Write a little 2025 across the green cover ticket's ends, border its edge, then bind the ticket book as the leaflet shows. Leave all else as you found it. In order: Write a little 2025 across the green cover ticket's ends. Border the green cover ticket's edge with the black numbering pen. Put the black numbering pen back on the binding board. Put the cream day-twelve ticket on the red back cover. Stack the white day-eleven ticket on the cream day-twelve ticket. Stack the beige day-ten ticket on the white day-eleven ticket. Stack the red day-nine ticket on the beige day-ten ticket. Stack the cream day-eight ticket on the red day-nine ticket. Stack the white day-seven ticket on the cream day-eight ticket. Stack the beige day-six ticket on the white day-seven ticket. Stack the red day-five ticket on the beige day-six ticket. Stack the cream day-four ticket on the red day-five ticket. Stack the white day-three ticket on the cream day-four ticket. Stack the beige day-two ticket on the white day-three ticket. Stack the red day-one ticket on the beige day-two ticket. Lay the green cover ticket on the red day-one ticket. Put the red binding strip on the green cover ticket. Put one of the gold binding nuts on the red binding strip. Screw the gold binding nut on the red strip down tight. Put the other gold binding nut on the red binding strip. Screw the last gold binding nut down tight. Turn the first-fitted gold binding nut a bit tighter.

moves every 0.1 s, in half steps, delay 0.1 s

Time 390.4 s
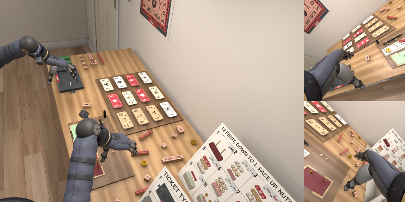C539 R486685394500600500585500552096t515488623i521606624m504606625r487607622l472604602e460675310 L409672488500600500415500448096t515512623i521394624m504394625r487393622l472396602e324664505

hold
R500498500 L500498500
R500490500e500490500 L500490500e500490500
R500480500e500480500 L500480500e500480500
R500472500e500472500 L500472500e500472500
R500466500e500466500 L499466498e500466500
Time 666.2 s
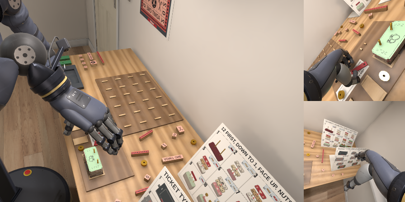C539 R478603342500600500598500482096t515488623i521606624m504606625r487607622l472604602e403593297 L457711439500600500400500498014t517474606i517432608m506457575r490460566l479461560e388651506

L502530499e504502492
L499534498e504502492
L499530498
L500516500
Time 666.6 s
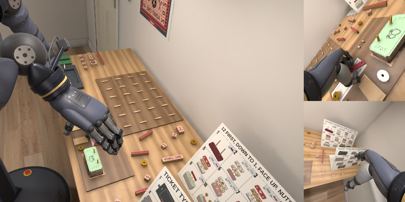C539 R478603342500600500598500482096t515488623i521606624m504606625r487607622l472604602e403593297 L458718438500600500400500498014t517474606i517433608m506457575r490460566l479461560e388652504

hold
L498506501t501500501
hold
Lt501496501i500504500
Lt501495500i500505500
Li500505500
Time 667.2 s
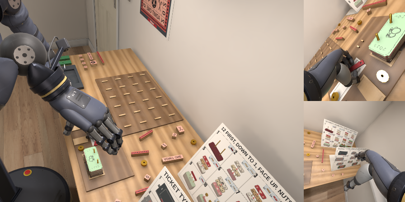C539 R478603342500600500598500482096t515488623i521606624m504606625r487607622l472604602e403593297 L458718438499600500400499499012t517472607i517434608m506457575r490460566l479461560e389652504

Li501505500
Lt500499500i500505500
Lt500499500i500505500
Lt500497500i500505500
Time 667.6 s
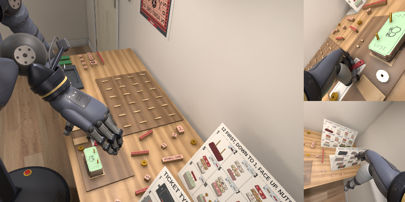C539 R478603342500600500598500482096t515488623i521606624m504606625r487607622l472604602e403593297 L458719438500600500400500498005t517469607i518440608m506457574r490460566l479461560e388652504

Lt500500499i500501499m500500499r500500499
Lt501498498i501503498m500500497r500500497l500500498
Ll501500497
Lt501496499i501504499m500500497r500500497
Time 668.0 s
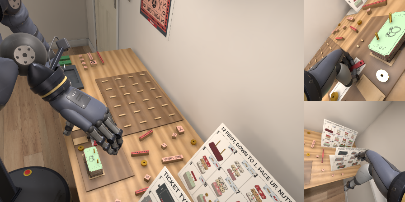C539 R478603342500600500598500482096t515488623i521606624m504606625r487607622l472604602e403593297 L458719438500600500400500498004t518468606i518441607m506457573r490460565l479461559e388652504

Lm500500497r500500497l501499497
Lm500500497r500500497
Lm500500497r500500497l500500498
Lm500500497r500500497l500500498
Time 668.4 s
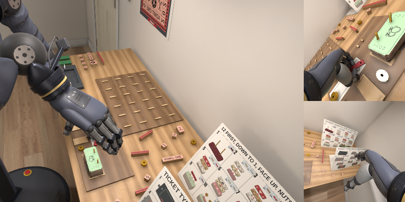C539 R478603342500600500598500482096t515488623i521606624m504606625r487607622l472604602e403593297 L457719438500600500400500498004t518468606i519441608m506457569r490460561l479460555e388652504

L500500500
L500494500m500500497r499499498l500499498
L500484500
L501468502
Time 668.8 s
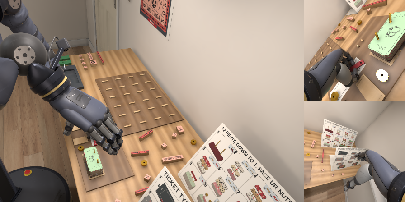C539 R478603342500600500598500482096t515488623i521606624m504606625r487607622l472604602e403593297 L457718438500600500400500498004t518468607i519441608m506457566r490460559l479460553e388652504

L501452502
L502428499m500499500r500498499l500499499
L501408496500498500500e517490511
L502402482500492500500e524498491
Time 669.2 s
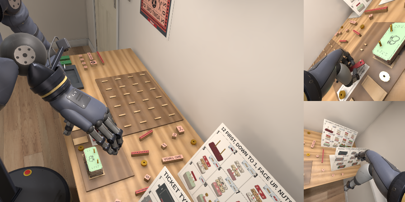C539 R478603342500600500598500482096t515488623i521606624m504606625r487607622l472604602e403593297 L458705438500600500400500498004t518468607i519441608m506456565r490458558l478459552e390650507

L506410464501488502500
L512440432501478502500
L515472405500468500500
L515492393502462499500
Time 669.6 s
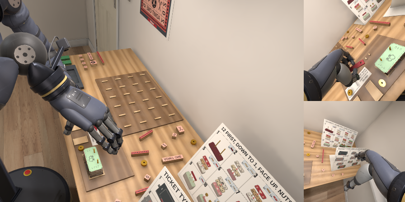C539 R478603342500600500598500482096t515488623i521606624m504606625r487607622l472604602e403593297 L459689428500600499401500485004t518467607i519441608m506456565r490458557l478459552e395655490

L516502397502464499500e526508363
L511520413500470500500e519498391
L508536438500478500500
L504546469500488500500
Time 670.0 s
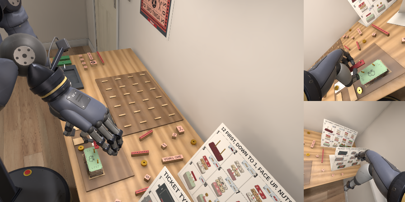C539 R478603342500600500598500482096t515488623i521606624m504606625r487607622l472604602e403593297 L462692407499600500408500461004t518467607i519441608m506456565r490458557l478459552e399655466

L501546491
L500530500
hold
hold
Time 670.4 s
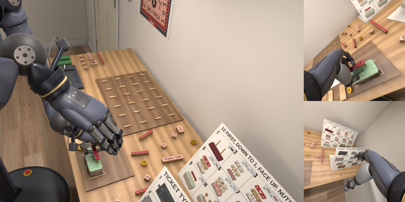C539 R478603342500600500598500482096t515488623i521606624m504606625r487607622l472604602e403593297 L463699405500600500409500458004t518468607i519441608m506456565r490458557l478459552e398655464

hold
hold
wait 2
L501506502497502497500
L501512504494504496500
